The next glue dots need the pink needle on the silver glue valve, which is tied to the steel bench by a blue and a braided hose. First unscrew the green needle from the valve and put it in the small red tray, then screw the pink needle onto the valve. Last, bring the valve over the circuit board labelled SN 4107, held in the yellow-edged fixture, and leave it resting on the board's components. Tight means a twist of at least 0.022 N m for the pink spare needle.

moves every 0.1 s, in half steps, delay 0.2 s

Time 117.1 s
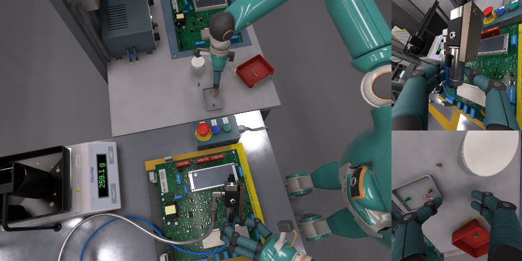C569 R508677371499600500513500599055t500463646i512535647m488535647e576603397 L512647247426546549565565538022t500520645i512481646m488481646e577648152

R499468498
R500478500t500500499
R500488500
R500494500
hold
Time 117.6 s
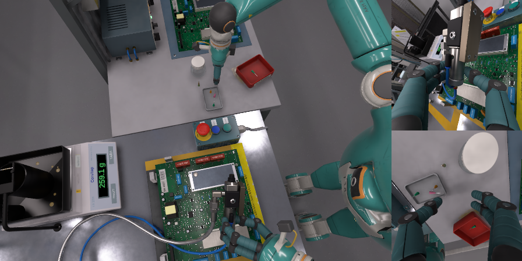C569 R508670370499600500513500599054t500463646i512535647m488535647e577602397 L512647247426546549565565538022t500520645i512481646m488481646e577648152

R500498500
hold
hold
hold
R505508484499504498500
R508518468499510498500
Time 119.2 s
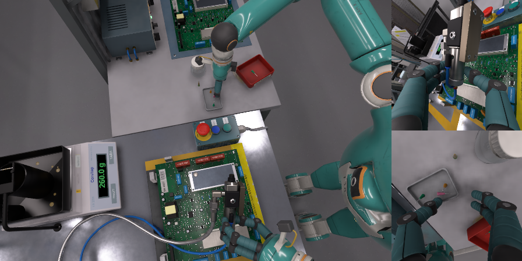C569 R510678362500600500521500598054t500463645i512535647m488535647e574605396 L512647247426546549565565538022t500520645i512481646m488481646e577648152

hold
R503502501
R501506504
R501506504
R500504500
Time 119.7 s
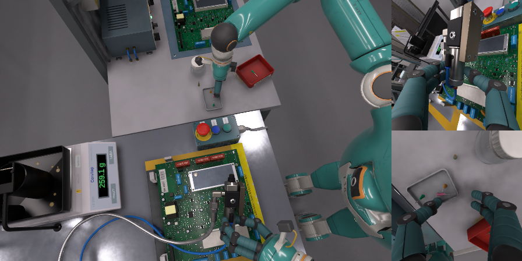C569 R510678362500600500521500598054t500463645i512535647m488535647e574605396 L512647247426546549565565538022t500520645i512481646m488481646e577648152

R498502501
R496502501
R497500503
R496500501
R496500501
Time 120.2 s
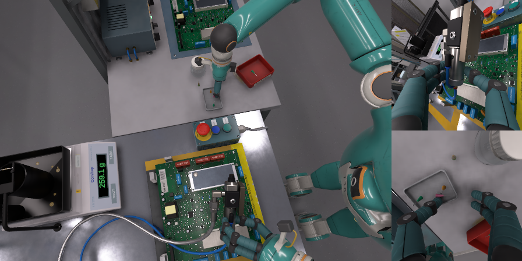C569 R509679363500600500521500598054t500463645i512535647m488535647e573606396 L512647247426546549565565538022t500520645i512481646m488481646e577648152

hold
R498498501
R498498501
hold
hold
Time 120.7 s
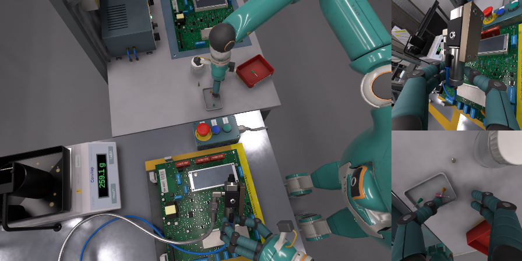C569 R509679363500600500521500598054t500463645i512535647m488535647e573606396 L512647247426546549565565538022t500520645i512481646m488481646e577648152

R502498499
R504496499
R502486499
R502474499
R501462502
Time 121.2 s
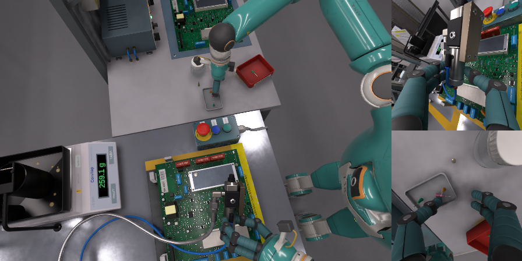C569 R509679363500600500521500598054t500463645i512535647m488535647e573606396 L512647247426546549565565538022t500520645i512481646m488481646e577648152

R501458502
R500470500
R500484500
R500494500
hold
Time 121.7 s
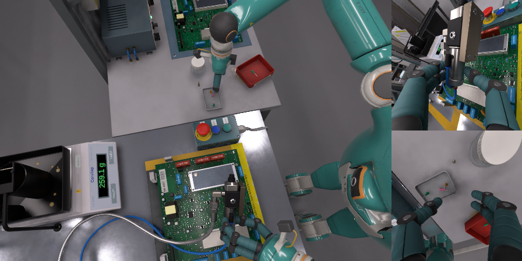C569 R509670363500600500521500598054t500463645i512535647m488535647e574604396 L512647247426546549565565538022t500520645i512481646m488481646e577648152

R500498500
hold
hold
hold
R502500499500456500500t500508500i500492500m500491500
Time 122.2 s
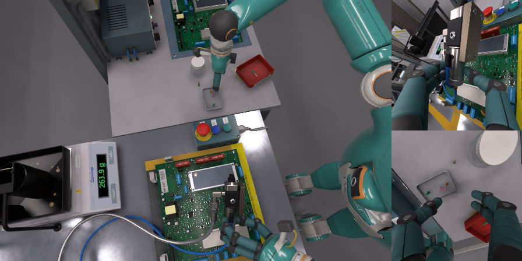C569 R509669363500600500521500598054t500463645i512535647m488535647e574603396 L512647247426546549565565538022t500520645i512481646m488481646e577648152

R502500499500410500500t500512500i500488500m500488500
R500500500498394501500t500512500i500488500m500488500
R500500500498392501500t500512500i500488500m500487500
R501500502500392500500t500511500i500488500m500487500
R502500499500392500500t500511500i500488500m500488500
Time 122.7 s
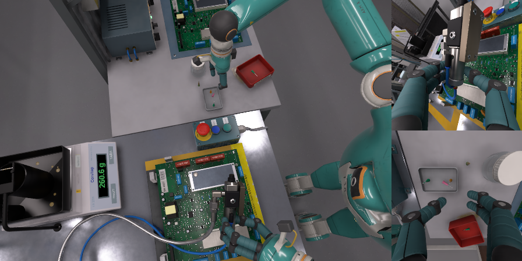C569 R509669363500600500478500598038t500471645i512528647m488527647e574604396 L512647247426546549565565538022t500520645i512481646m488481646e577648152

R500500500498392501500t500503499i500497499m500497499
R499500498498398501500t500512495i500490496m500490496
R497500492499430503500t500501499i500498499m500498499
R495500485499462504500t500510497i500491498m500491498
R492500477498476507500t500515493i500487495m500487495
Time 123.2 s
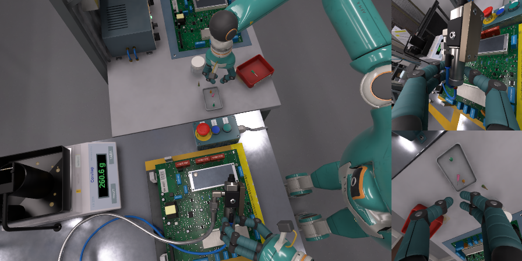C569 R508669363500600500403500524009t500486644i512513646m488512646e574604396 L512647247426546549565565538022t500520645i512481646m488481646e577648152

R491502472496476508500t500520489i500483492m500483492
R490502470496472508500t500494503i500504502m500504502e492498496
R490502470496472508500t500491506i500507504m500508504
R492500475496478508500
R494502483497484505500
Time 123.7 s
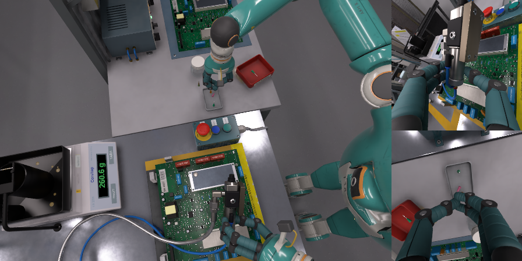C569 R506670357495600497400494494000t500497640i512503643m488503643e573605396 L512647247426546549565565538022t500520645i512481646m488481646e577648152

R497500491
R499500496499496503500
hold
R502500499
hold
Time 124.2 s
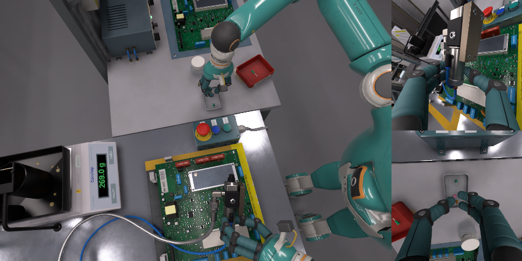C569 R504670353491599495402490481004t500489646i512510646m488510647e572605395 L512647247426546549565565538022t500520645i512481646m488481646e577648153

hold
R501512502
R501526504
R501530502500498500500
R500528500
